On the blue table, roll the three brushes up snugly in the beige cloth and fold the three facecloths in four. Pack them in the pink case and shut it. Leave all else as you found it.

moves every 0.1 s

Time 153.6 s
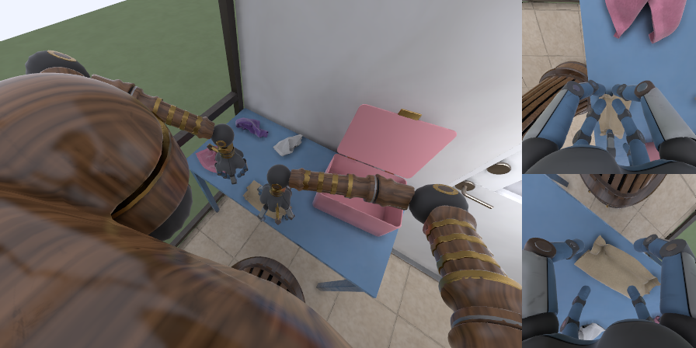C558 R515700331500600502426499567123t500429679i572500679m500571679r429500679e610605293 L467689367502600502483498598023t500521679i522500679m500479679r478500679e380559357 E535558

R497495510498483500500 L492486515
R496497510499482500500e491490510 L494488513499500501500
R495499511500482500500e490491510 L495489511
R496500511501483500500e490493509 L496490511
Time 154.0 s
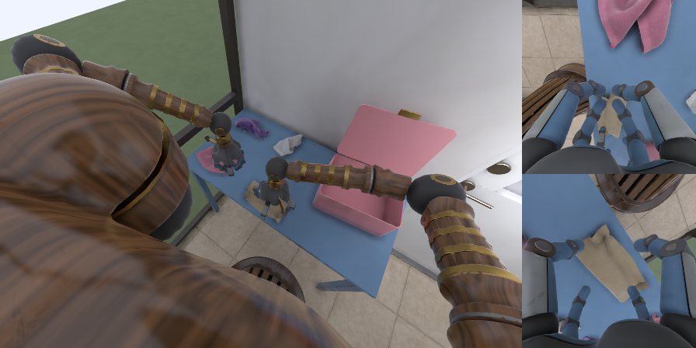C558 R513699336500600500410500545123t500429679i572500679m500571679r429500679e606600297 L464684374500600500483500599023t500521679i522500679m500479679r478500679e381552357 E535558

R496501511500483500500e490495507 L496491511
R495500510500483500500e489496507 L497490511
R495500511501483501500e490495507 L497490510
R495500511501483501500 L497490510
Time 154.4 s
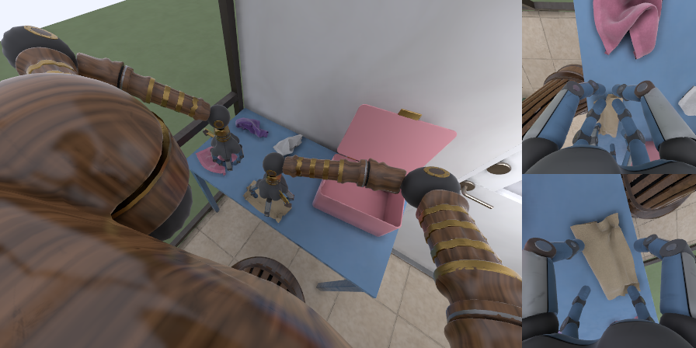C558 R511700341500600500402500519123t500429679i572500679m500571679r429500679e602597300 L463680379500600500483500599023t500521679i522500679m500479679r478500679e381548356 E535558

R495500511500483500500 L497490511
R495500511500482500500 L497491510
R494500510500482500500 L497491510
R496500510501484500500 L497490510
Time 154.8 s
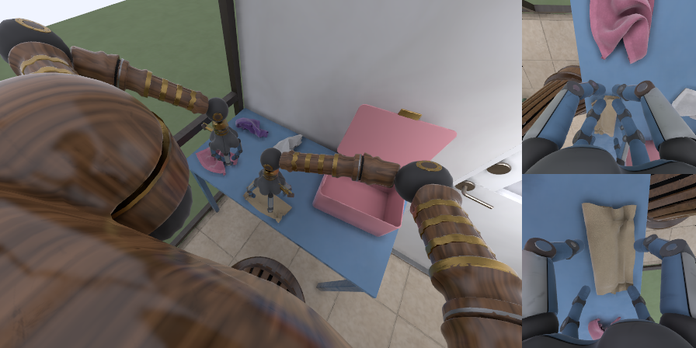C558 R509701347500600499400500492123t500429679i572500679m500571679r429500679e598595303 L461677384500600500483500599023t500521679i522500679m500479679r478500679e381545356 E535558

R498499506501491500500 L498493506
hold
hold
hold
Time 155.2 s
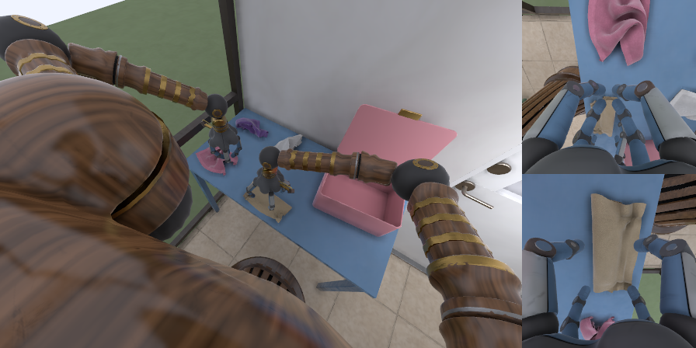C558 R508701349500600500401500483123t500429679i572500679m500571679r429500679e596595304 L461676386500600500483500599023t500521679i522500679m500479679r478500679e381544355 E535558

R501504500
R501510502499501501500e494507500
R501513503498502502500
R501512503498502502500
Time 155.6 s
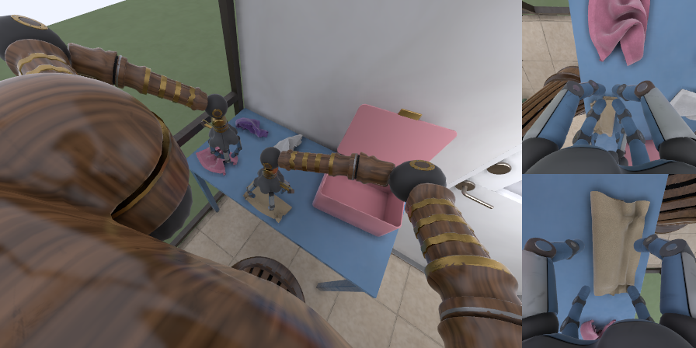C558 R508705350499600498401498485123t500429679i572500679m500571679r429500679e595597304 L461676386500600500483500599023t500521679i522500679m500479679r478500679e381544356 E535558

R501511502499502501500
R501510501
R501509499
R501508499
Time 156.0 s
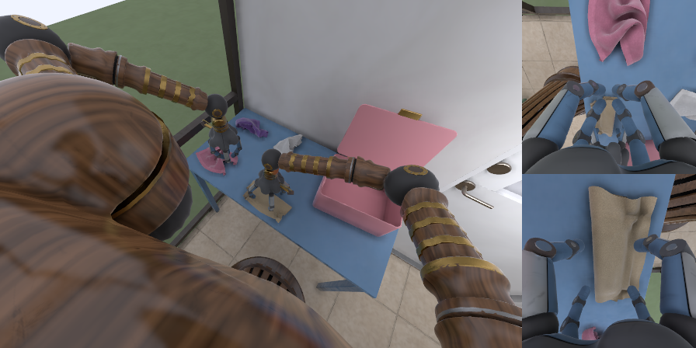C558 R509710351498600497401497487123t500429679i572500679m500571679r429500679e594600303 L461676386500600500483500599023t500521679i522500679m500479679r478500679e381544355 E535558

R500507499
R500507498
R500508498
R500507499
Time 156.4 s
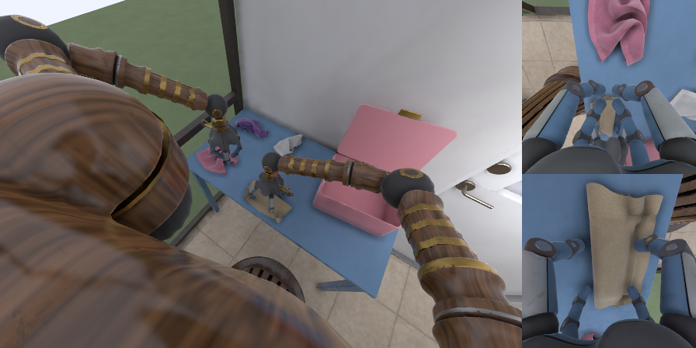C558 R509714351498600497401497487123t500429679i572500679m500571679r429500679e593603302 L461676386500600500483500599023t500521679i522500679m500479679r478500679e381544355 E535558

R500504499e494502501
hold
Rr499500500
hold
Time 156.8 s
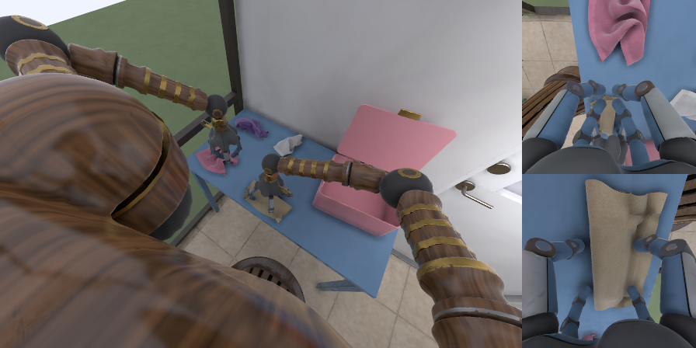C558 R509716351498600498401497487123t500429679i572500679m500571679r429500679e592603302 L461676386500600500483500599023t500521679i522500679m500479679r478500679e381544356 E535558

Rt500503500i498500500m500497500r503501500
Rt500505500i495500500m500495500r505500500
hold
Rt500505500i495500500m500495500r505500500
Rt500505500i495500500m500495500r505500500
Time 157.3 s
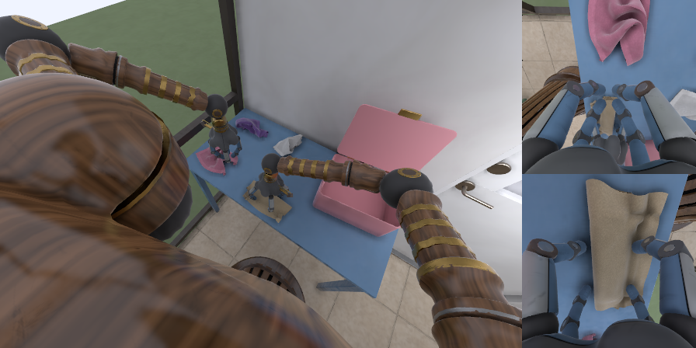C558 R509716351498600498401497487115t500433679i567500679m500567679r432500679e592603302 L461676386500600500483500599023t500521679i522500679m500479679r478500679e381544356 E535558

Rt500505500i495500500m500495500
Rt500505500i495500500m500495500r505500501
Rt500505500i494500500m500495500r505500501
Rt500505500i494500500m500494500r505500500
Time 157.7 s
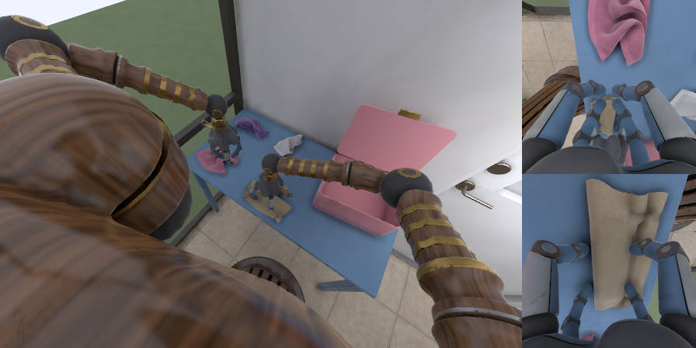C558 R509716351498600498401498487103t500438679i562500679m500561679r435500679e592603302 L461676386500600500483500599023t500521679i522500679m500479679r478500679e381544356 E535558

Rt500506500i494500500m500494500r505501500
Rt500506500i494500500m500494500r506501500
Rt500506500i494500500m500494500
Rt500506500i494500500m500494500r505500500
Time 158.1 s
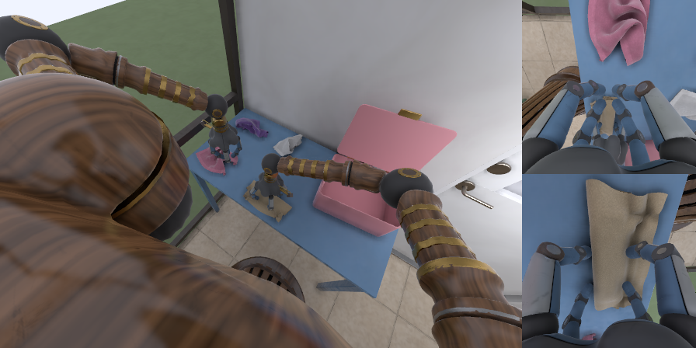C558 R509716351498600498401497487087t500446679i553500679m500553679r439500679e592603302 L461676386500600500483500599023t500521679i522500679m500479679r478500679e381544356 E535558

Rt500506500i494500500m500494500r505500500
Rt500506500i494500500m500494500r506500500
Rt500506500i494500500m500494500
Rt500507499i493499499m500494499r506500499
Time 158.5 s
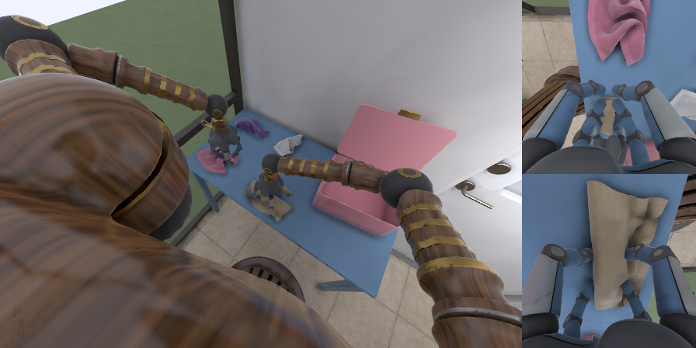C558 R509716351498600498401498487076t500451680i549501680m500546679r444500679e592603302 L461676386500600500483500599023t500521679i522500679m500479679r478500679e381544356 E535558

R500500498499500501500t500507499i492499499m500494500r506500500
Rt500503499i497498499m500494500
Rt500502499m499494499r505501500
Rm499492499r506501499
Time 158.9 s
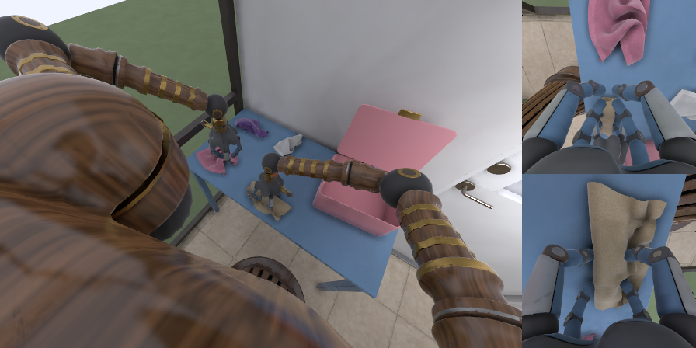C558 R509716351497600497401497487072t500452680i548503680m501544680r447499679e592603302 L461676386500600500483500599023t500521679i522500679m500479679r478500679e381544356 E535558

R501500498m498497499
Rt500502499r506501499
hold
Rr506502499
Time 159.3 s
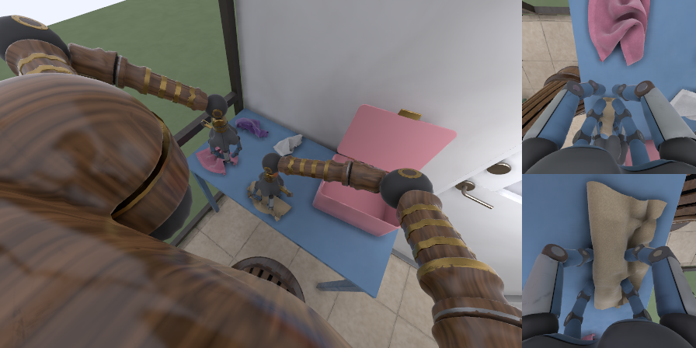C558 R509716351497600497401497487072t500452679i548502680m502543680r449498679e592603302 L461676386500600500483500599023t500521679i522500679m500479679r478500679e381544356 E535558

Rt500501499
hold
Rt500502500i496498499m498496499r503502500
Rt500506499i492498498m498491497r507502498
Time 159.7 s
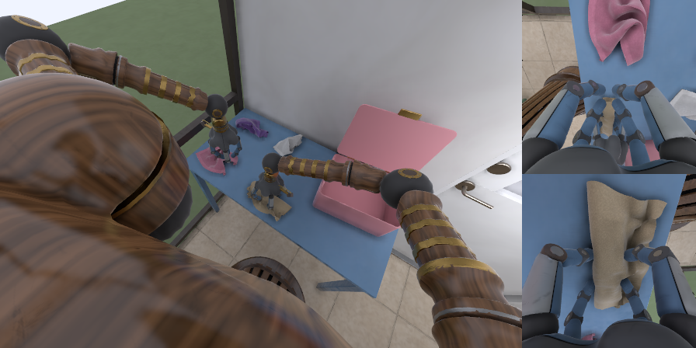C558 R509716351497600497401496487073t500451679i548502679m503544680r449498679e593603302 L461676386500600500483500599023t500521679i522500679m500479679r478500679e381544356 E535558

Rt500509498i487498496m497487496r512502497
hold
Rm496488497r511502497
Rt500506498i492498498m497491497r508502498
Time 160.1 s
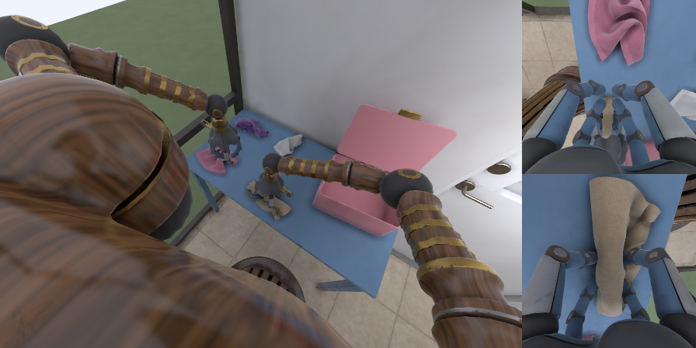C558 R509716351497600497401496487053t500460677i536500676m500532676r460500676e592603302 L461676386500600500483500599023t500521679i522500679m500479679r478500679e381544356 E535558

Rt500504499i495500499m500494498r505500499
hold
Rt500503500i497500500r504501499
Rt500503500m499496499r504501499
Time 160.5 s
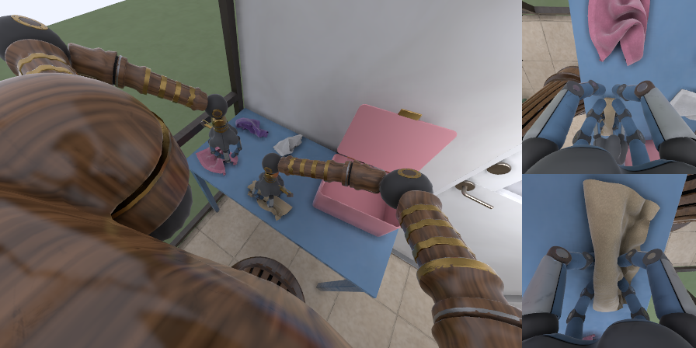C558 R509716351497600497401497487048t500462677i533500676m501530676r462499676e592603302 L461676386500600500483500599023t500521679i522500679m500479679r478500679e381544355 E535558

Ri497500499m499495499r504501499
Rt500503499i496499499r505501499
Rt500503499m499494499
hold
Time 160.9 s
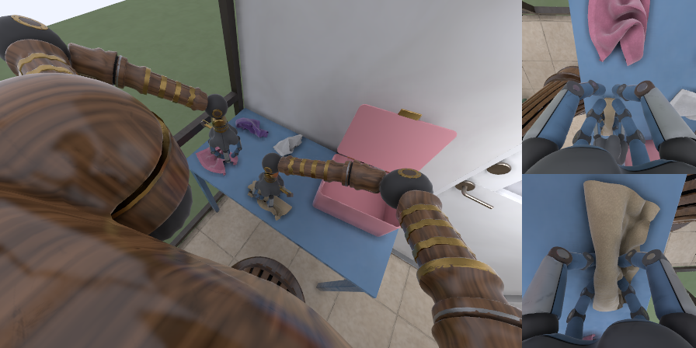C558 R509716351497600497401497487047t500463677i532501676m502529677r463498676e592603302 L461676386500600500483500599023t500521679i522500679m500479679r478500679e381544356 E535558

Rt500504499i496499499r505502499
Rm498494498
hold
Rt500504499i495499499m498493498r505502499
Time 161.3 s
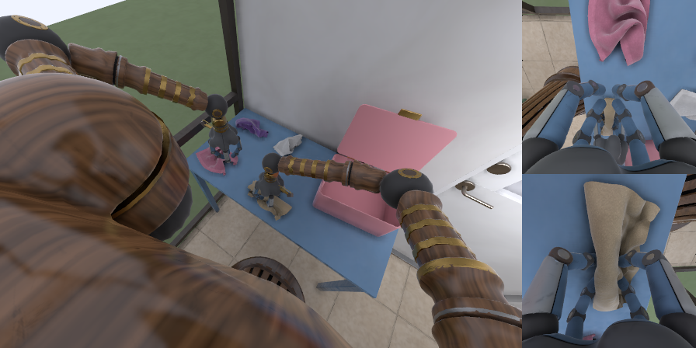C558 R509716351497600497401497487046t500464677i532501676m502529677r464498677e592603302 L461676386500600500483500599023t500521679i522500679m500479679r478500679e381544356 E535558

hold
hold
Rt500504499m498493497r506502498
Ri495498498
